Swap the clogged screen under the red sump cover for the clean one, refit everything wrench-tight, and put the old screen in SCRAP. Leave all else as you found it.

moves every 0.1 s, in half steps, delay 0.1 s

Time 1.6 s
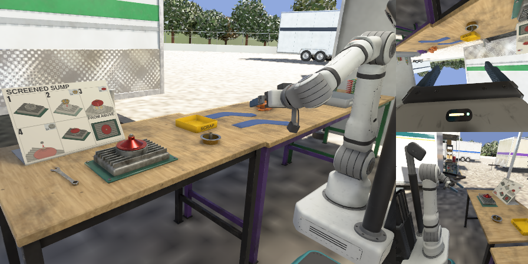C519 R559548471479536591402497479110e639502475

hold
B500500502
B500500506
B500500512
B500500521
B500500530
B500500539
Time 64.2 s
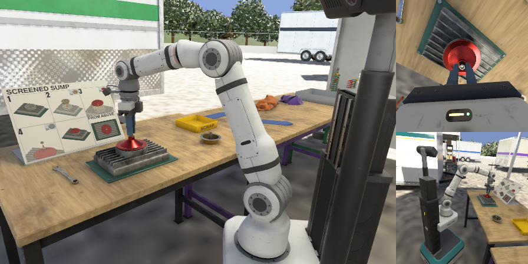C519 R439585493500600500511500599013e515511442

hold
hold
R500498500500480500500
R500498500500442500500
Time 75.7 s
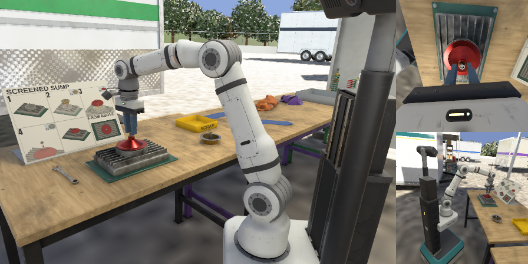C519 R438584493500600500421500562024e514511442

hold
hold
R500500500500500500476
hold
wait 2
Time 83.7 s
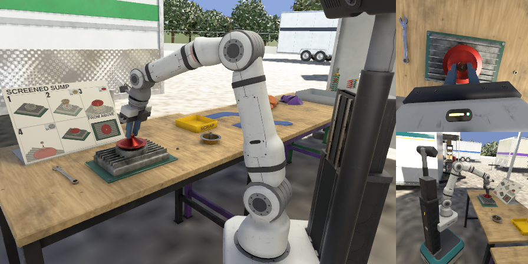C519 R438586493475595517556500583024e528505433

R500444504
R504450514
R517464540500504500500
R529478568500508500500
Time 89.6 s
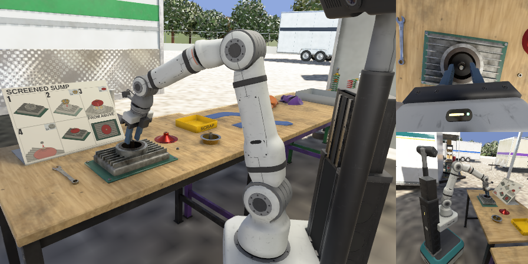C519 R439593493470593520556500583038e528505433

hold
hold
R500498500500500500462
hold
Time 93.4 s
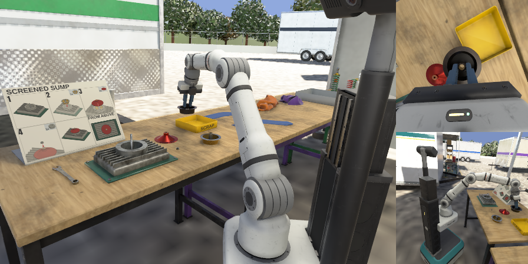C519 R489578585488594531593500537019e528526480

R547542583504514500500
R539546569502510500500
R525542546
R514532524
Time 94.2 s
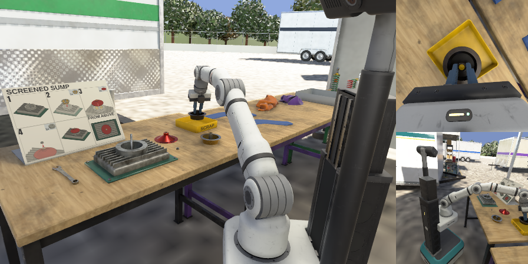C519 R500591607492594534597499526019e530544497

R500500500
R500502500
R502514500
R504530500
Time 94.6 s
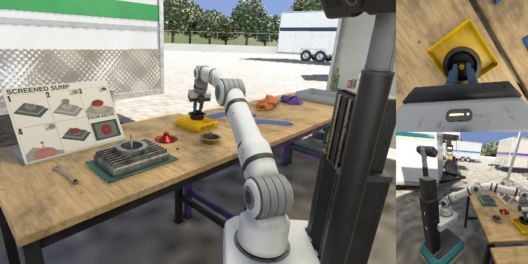C519 R500592606492594534597499526019e530544497

R504546500
R502552500
R500544500
R500528500
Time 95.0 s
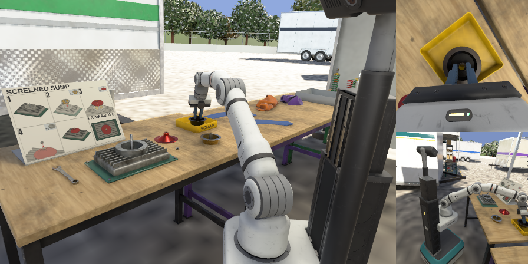C519 R501600607492594534597499526019e530543497

R500514498
R500506500500500500519
hold
hold
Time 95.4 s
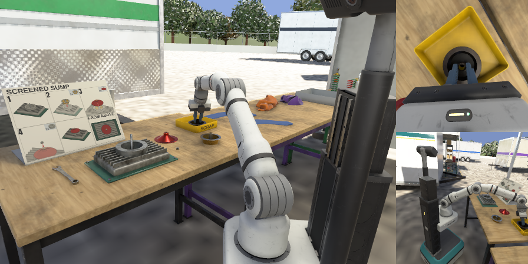C519 R501604607491593534597499526020e530544497

hold
hold
hold
R500482500
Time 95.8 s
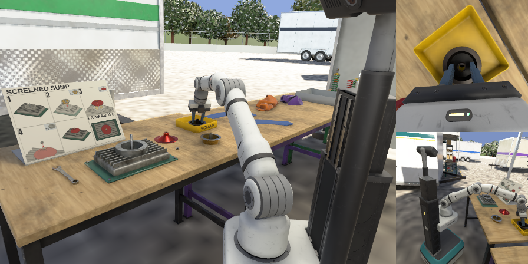C519 R501605607492594534597499526038e530544497

R502464496
R506448480
R511444460
R519450430498500500500
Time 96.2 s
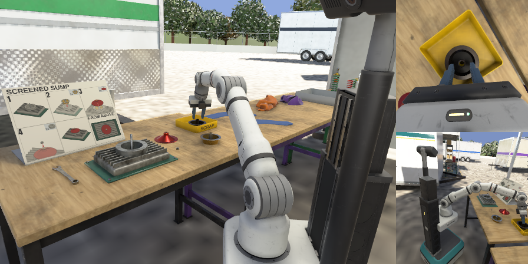C519 R502597604492594534597499526038e530541496

R526464404496502500500
R530478388494502500500
R532488383
R532502385494500498500
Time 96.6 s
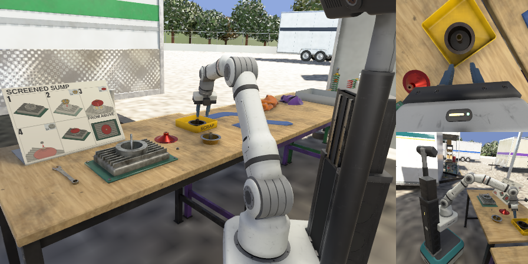C519 R507591584492594532597500525038e535524479

R532510385494500498500
R528520396494502498500
R527524408
R519526434496500500500
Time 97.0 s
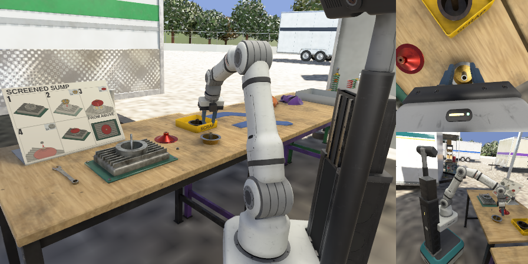C519 R514593561493595530597500524038e540511460

R511522458
R504514482
hold
hold
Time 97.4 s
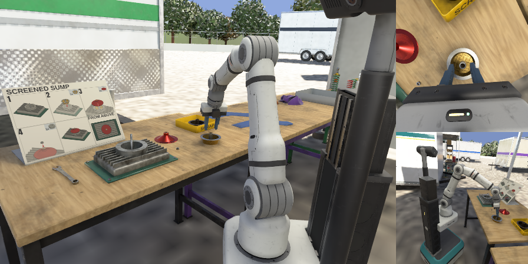C519 R516597553493596529597500524038e542508453

hold
R502510500
R504522498
R502532498
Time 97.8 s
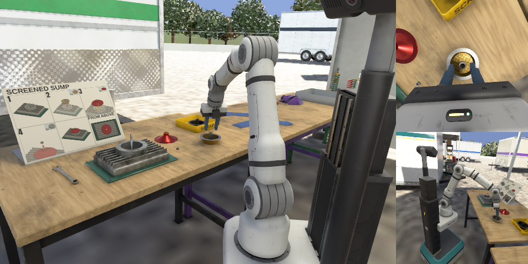C519 R517599553493596528597500525038e542508453

R500532500
R500528500
R500520500
R500510500
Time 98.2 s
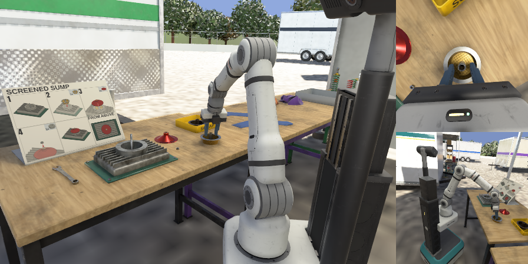C519 R517605553493596528597500524038e541509456

hold
hold
R500498500500500500462
hold
hold
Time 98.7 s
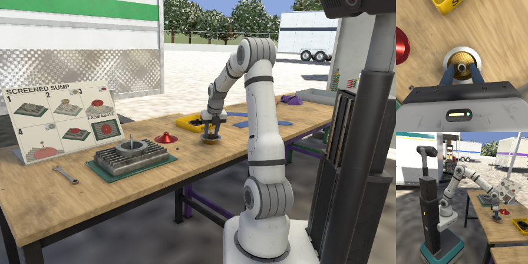C519 R517606553493596528597500524038e541509456

hold
hold
hold
hold
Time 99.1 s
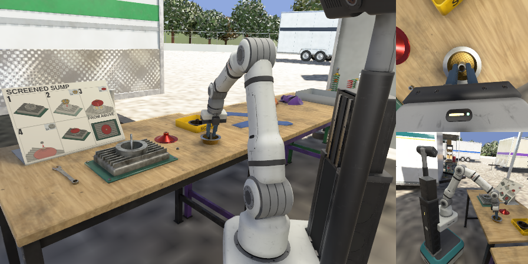C519 R517606553493596528597500524019e541509456

hold
R500482498
R498462496
R486438488500496498500
R468424479498492498500
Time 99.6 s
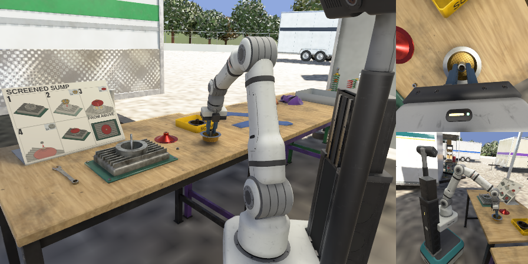C519 R516600553493596528597500525019e542508454

R447420463498484500500
R431428451498478500500
R421440441498476500500
R415448437498474500500
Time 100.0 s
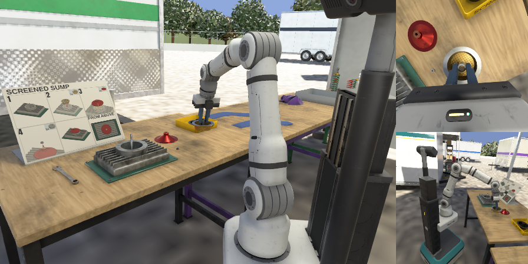C519 R505585544490596526593499536019e541506446

R413456435498474500500
R409462433498474500500
R407468433498474500500
R407472431500474502500
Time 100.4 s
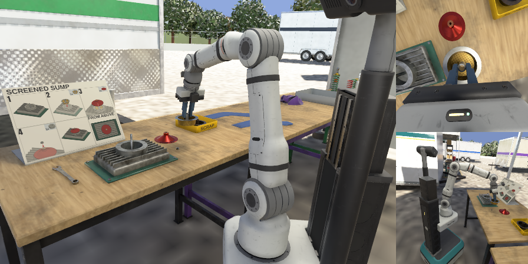C519 R487576530486596523585499553019e540504438

R407476431500474502500
R407478429500474502500
R405484432500474502500
R405490432500474502500
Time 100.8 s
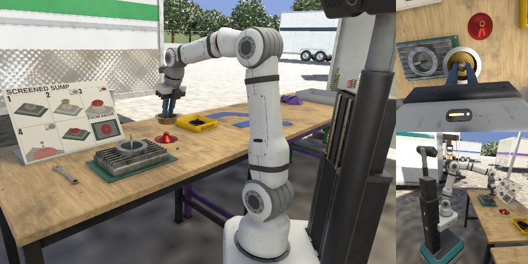C519 R467571515482596521573499568019e538503434

R405494430500474502500
R405500432500474502500
R413508435500480502500
R423516445500486502500
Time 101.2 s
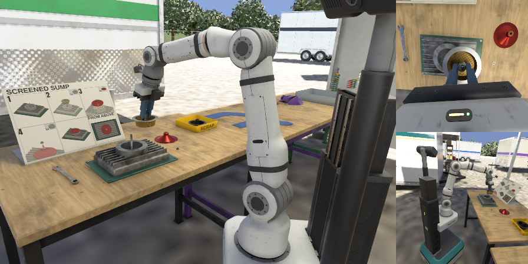C519 R448570500478596517560499580019e534504432

R447522461500492502500
R472524478
R490516492
hold
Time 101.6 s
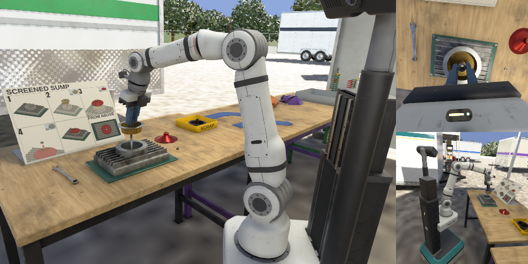C519 R439575493476596516556500583019e529505433

hold
hold
R500508500
R500518500
R500526500
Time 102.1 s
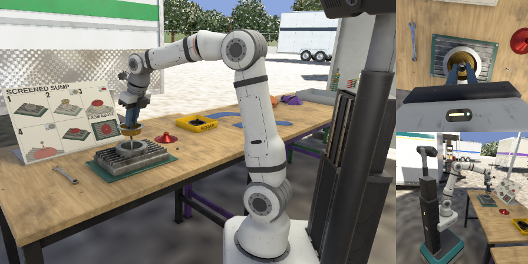C519 R438576493476596516556500583019e529505433

R502530500
R500534500
R500538500
R500540500
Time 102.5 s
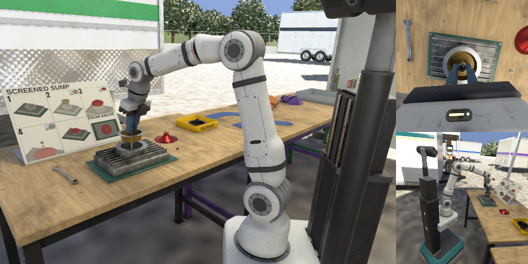C519 R438583493476596516556500583019e528505433

R502540500
R502538500
R500534500
R500526500
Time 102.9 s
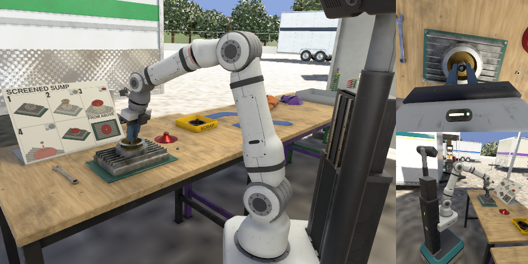C519 R439591493476596516556500583019e526506435

R502518500
hold
R500502500500500500519
hold
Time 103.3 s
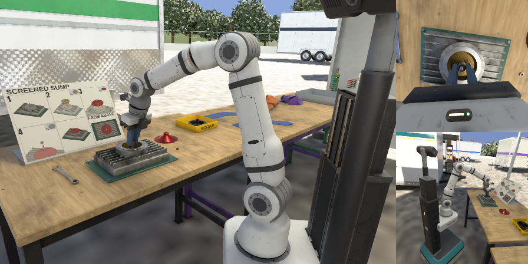C519 R439595493476596516556500583019e525506435

hold
hold
hold
hold
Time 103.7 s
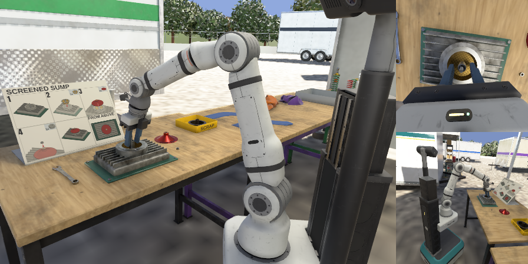C519 R439595493476596516556500583038e525506435

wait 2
R500484500
R500468500
R500454500
R502448502498500498506
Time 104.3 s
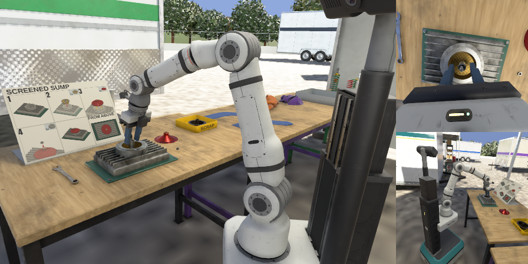C519 R438592493476596516556500583038e526506435

R506446514
R513452532500502500500
R525466560500510500500
R535482585500516500500
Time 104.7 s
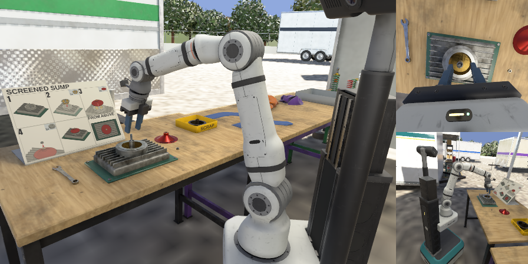C519 R440581496476596516556500583044e527505435

R540498601502518500500
R542508605502520500500
R542516603502522502500
R542524603502522502500
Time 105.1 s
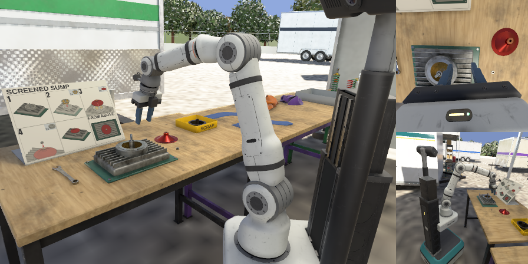C519 R447579516478596519566500575044e526507442

R542530601504520500500
R542536601504520500500
R540542597502522502500
R537548593502522502500
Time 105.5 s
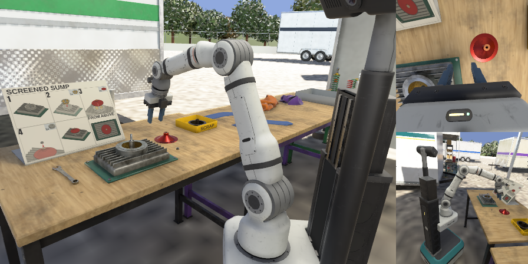C519 R455585537481595523577500564044e523511453

R533552581504518502500
R527552568502512502500
R519542546502506502500
R510532528502504500500
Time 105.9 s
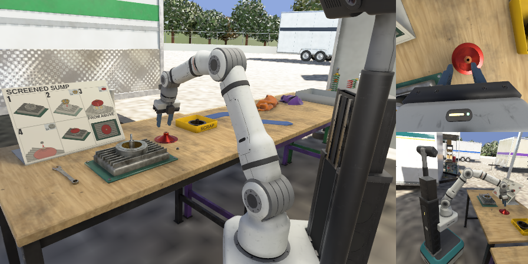C519 R462596555483595526584500554044e521517464

R506516512
R502504504
hold
hold
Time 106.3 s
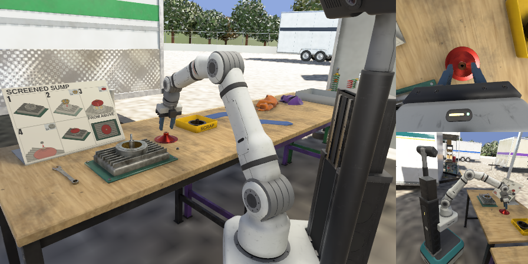C519 R464600559483595527585500552044e521519467

hold
R500516500
R500530498
R500534498
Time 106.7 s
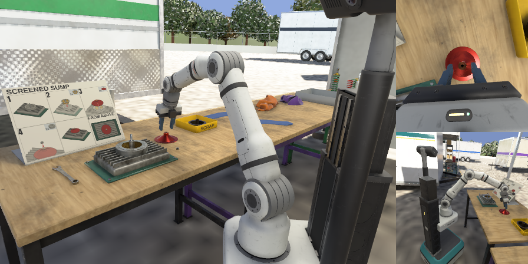C519 R464601559483595528585500552044e520519467

R502526498
R502514500
hold
hold
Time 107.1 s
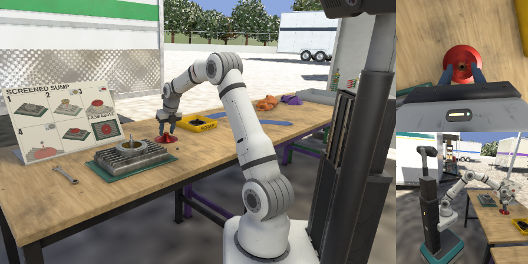C519 R464607558483595528585500552044e520520468

R500500500500498500460
R500500500500498500460
R500500500500500500460
R500498500500502500460
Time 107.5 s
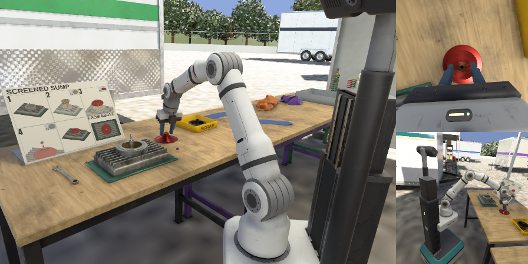C519 R464607558483595527585500553032e520520468

hold
hold
hold
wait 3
R500482500
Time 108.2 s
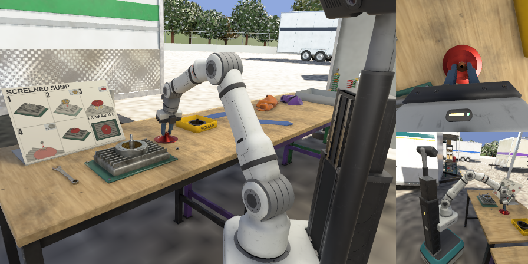C519 R464607558483595528585500553024e520520468

R498462496500498500500
R494436486500496500500
R488420472500492500500
R481414450500488500500
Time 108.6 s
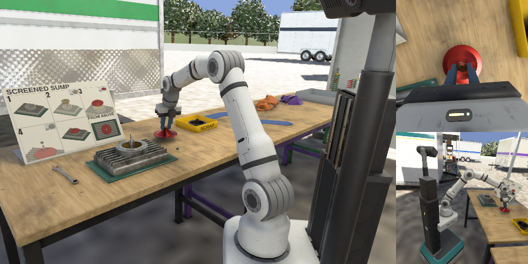C519 R463597557483595527584500554024e521519466

R473418430498484500500
R465428417498480500500
R463440411500480500500
R460450405500480500500
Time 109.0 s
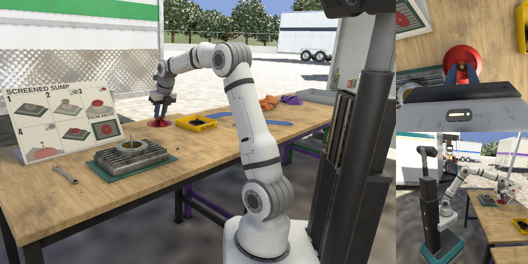C519 R457581542479595524577500564024e523513456

R458456399498480500500
R458466397498480500500
R458472397500482500500
R456480395500482500500
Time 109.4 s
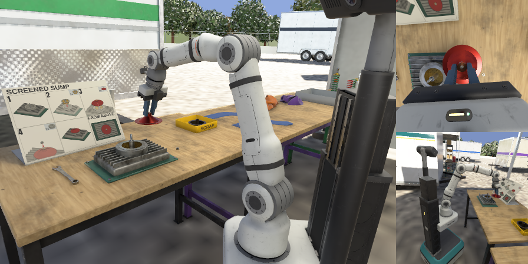C519 R449573520476595521567500574024e527507444

R456490395500480500500
R460502401500482500500
R467512415498488500500
R477520442498494502500
